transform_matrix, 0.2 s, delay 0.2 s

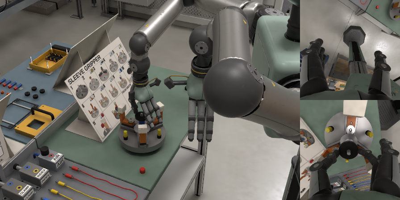R 503 -260 141, -2 0 -100, -74 67 1, 46, tips 0 -36 145, 23 79 145, 0 27 146, -23 84 143. L 311 130 439, 0 0 -100, 0 -100 0, 126, tips 0 76 145, 23 -74 147, 0 -74 147, -23 -74 147. Base. Camera 386 990 1119, 5 -81 -59, -100 -6 -1
right matrix: -0.671 -0.741 -0.016 0.503 -0.741 0.671 0.004 -0.260 0.008 0.015 -1.000 0.141; gripper: 0.046; thumb: 0.000 -0.036 0.145; index: 0.023 0.079 0.145; middle: 0.000 0.027 0.146; ring: -0.023 0.084 0.143
left matrix: 1.000 0.001 -0.002 0.311 0.001 -1.000 -0.001 0.130 -0.002 0.001 -1.000 0.439; gripper: 0.126; thumb: 0.000 0.076 0.145; index: 0.023 -0.074 0.147; middle: 0.000 -0.074 0.147; ring: -0.023 -0.074 0.147
base: 0.000 0.000 0.000

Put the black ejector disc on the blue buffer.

right matrix: -0.672 -0.740 -0.015 0.502 -0.740 0.672 0.005 -0.260 0.007 0.014 -1.000 0.132; gripper: 0.031; thumb: 0.000 -0.026 0.143; index: 0.023 0.080 0.144; middle: 0.000 0.013 0.142; ring: -0.023 0.089 0.140
